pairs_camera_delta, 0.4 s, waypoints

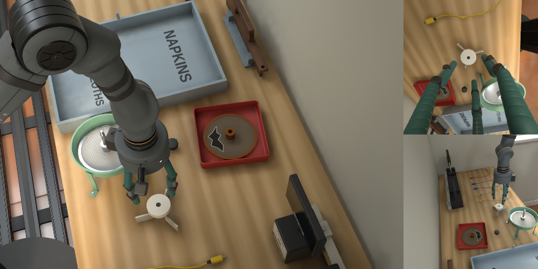R -107 111 1191, 3 54 84, -73 58 -36, 73. Camera 1187, -4 -54 -84

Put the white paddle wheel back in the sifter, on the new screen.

position x=+9 y=+27 z=+27 rotation rx=-0.1 ry=+0.4 rz=-0.3 grip=+1
